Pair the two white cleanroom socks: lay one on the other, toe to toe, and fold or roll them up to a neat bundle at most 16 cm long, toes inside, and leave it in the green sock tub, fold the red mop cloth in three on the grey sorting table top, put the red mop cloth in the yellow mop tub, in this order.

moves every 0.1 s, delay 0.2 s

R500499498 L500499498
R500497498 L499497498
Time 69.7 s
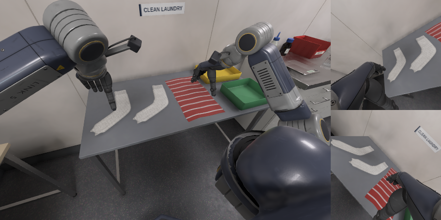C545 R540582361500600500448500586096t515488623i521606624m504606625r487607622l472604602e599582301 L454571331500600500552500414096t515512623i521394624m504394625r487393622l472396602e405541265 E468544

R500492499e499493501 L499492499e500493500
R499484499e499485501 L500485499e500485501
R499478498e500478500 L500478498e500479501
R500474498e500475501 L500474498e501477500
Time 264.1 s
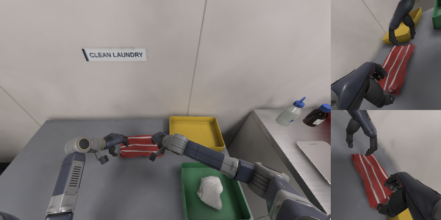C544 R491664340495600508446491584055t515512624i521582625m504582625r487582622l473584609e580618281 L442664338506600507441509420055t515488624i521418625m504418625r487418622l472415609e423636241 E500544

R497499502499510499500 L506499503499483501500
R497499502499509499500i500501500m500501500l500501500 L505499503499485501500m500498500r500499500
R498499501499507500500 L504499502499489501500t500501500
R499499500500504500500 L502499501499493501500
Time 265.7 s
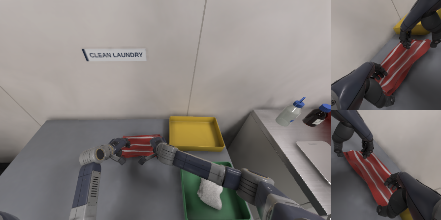C544 R487674339496599511463488592060t515509624i521584625m504584625r487585622l472587609e572623278 L445674339504599510469511406060t515490624i521416625m504415625r487416622l473413609e442639235 E500544

R501504499t500502500i500499500r500498500l500498500 L501503499t500499500i500501500r500503500l500503500
R500504500t501506500i500497500m500499500 L501504501501500500500t501495500i500503500m500501500r500506500l500506500
R500504502501500500500t501511500i499494500m500497500r500496500l500496500 L500504502t501490500i500506500m500503500l500506500
R500504503t501517499i499492500m500495500 L500504503502500499500t501483499i500508500m500504500
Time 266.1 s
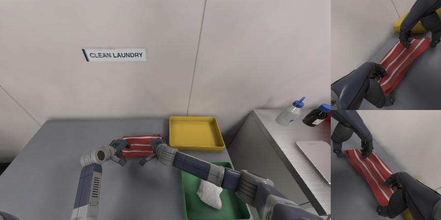C544 R487676340496599511463488592059t514510624i521583625m504584625r487583622l472585609e571624278 L444676339503599511469511406059t514490624i521417625m504415625r487418622l473417609e443640235 E500544

R501504504502500500500t501518498i500492499m500495499r500496500l500496500 Lt501482499i500507500m500504500r500502500
R501503503502500501500t501518497i500491499m500494499r500493500l500493500 L500504503502500499500t501482497i500509499m500506499r500504500l500503500
R500502502502500501500t501508499m500494499r500491500l500492500 L500503503t501489498i500507499m500507499r500506500l500506500
R500501502502500501500t500499501i500498500m500496500r500492500l500492500 L500502503502500499500t500494499i500506500m500506500r500507500l500507500
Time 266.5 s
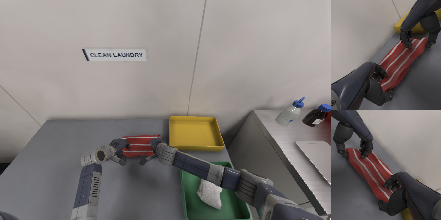C544 R487676341495599512463487592037t516525623i521574625m504579625r487580622l472581609e571624278 L444676340504599512469513406038t516476623i521425625m504420625r487422622l473420609e442640235 E500544

R500500502502500501500t500496502i500499501m500496501r500493500l500494500 L501500502t500500501m500505500r500506500l500506500
R501500502502500500500i500500501l500496500 L500500501502500500500t499502501r500505500l500505500
R501501502502500500500t499499501i500498500r500497500l500497500 L500500502502500500500t499502501i500501500m500503500r500505500l500505500
R501502502t499502500i500497499m500497499r500497500l500497500 L500501502502500500500t499510502i500496501m500501501r500498500l500498500
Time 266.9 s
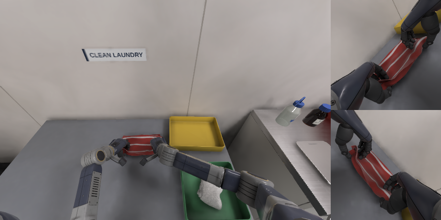C544 R487676342494599515463484592028t517529623i521570625m504573625r487569622l472571609e572625277 L445676341505599515469515406024t516469622i521432625m504428624r487430622l473428609e442640235 E500544

R501502503501501500500t499501500r500497500l500497500 L500501502t498511502
R501502503501501500500t499499500i500499500m500498500 Lt498512502
Rt499497501i500501501 Lt498512502
Rt499497501 Lt498512502
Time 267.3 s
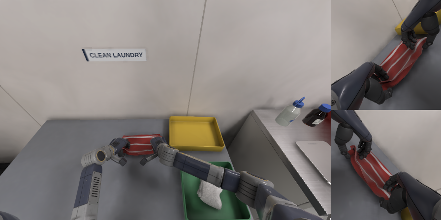C544 R487676343494599516463483592024t517530623i521568624m504570624r487566622l472568609e571625277 L445676342505599516469517406028t516472623i521429626m504428625r487429622l473427609e442640235 E500544

R501502499r500499500l500499500 L499503499500500500500t498513502
Rl500498500 L499503499t497513502
Rr500499500 Lt497513502
Rr500499500
Rt498496501 Lt497512501
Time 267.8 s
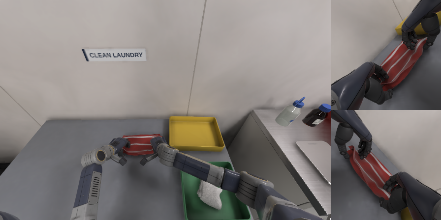C544 R487676343494598516464483591025t517529623i521569625m504570625r487565622l472567610e571625277 L445675343505598517469517406032t516475624i521429626m504428625r487429622l473427609e442640235 E500544

R501502500501500500500 L499504499501500500500t499501500i500503499m500501500r500506500l500506500
R501502500503500501500r500503500l500503500 L499504499503500499500t499502500i500502500m500502500r500501500l500501500
R501502501505500502500t499499501i500499500r500500499l501500500 L499504499505500498500t500499500i500502500m500501500r500505500l500505500
R501502501505500502500t499503500i500497500m500498500 L499504500506501498500t500494499i500503500m500501500
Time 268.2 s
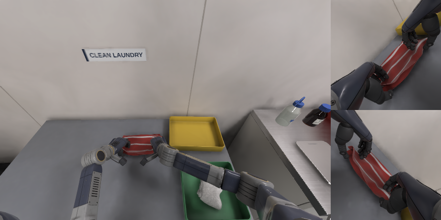C544 R487676343493598517463481591026t517529623i521569625m504570625r487564622l472566610e571625276 L445675343506598518470518407032t516476624i521430625m504429625r487431622l473429609e442640235 E500544

R501503501505500502500t500509498i500494499m500497499r500499500l500499500 L499504502505500499500t500489498i500506499m500502499r500504500l500504500
R501503502504500501500t500513496i500492498m500495499r500499501l500499500 L500504503504500499500t500485497i500508498m500504499
R501502502503500501500t500511497i500493498m500496499r500498501l500498500 L500502502503500499500t500491498r500502500l500502500
R500500501503500501500e501501498 L500500500503500499500t500493498i500505499m500504499r500503500l500503500
